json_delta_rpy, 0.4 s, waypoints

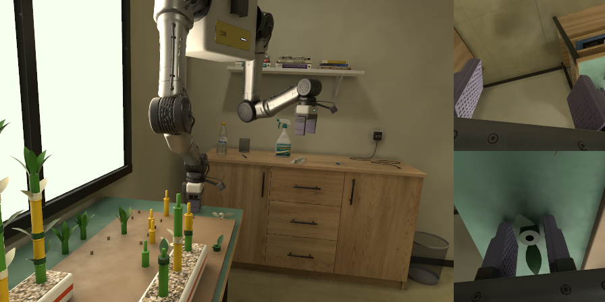R 10 -91 16, 0 0 -100, 56 -83 0, 31. L 273 264 309, 0 0 -100, 0 -100 0, 94. Base. Camera 758 -923 441, -58 79 -18, 80 60 4

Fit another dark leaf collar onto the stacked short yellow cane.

{"right": {"position": {"x": 0.4, "y": 0.0, "z": -1.8}, "grip": 0.00}, "left": {"position": {"x": 0.2, "y": -0.2, "z": -0.1}}}
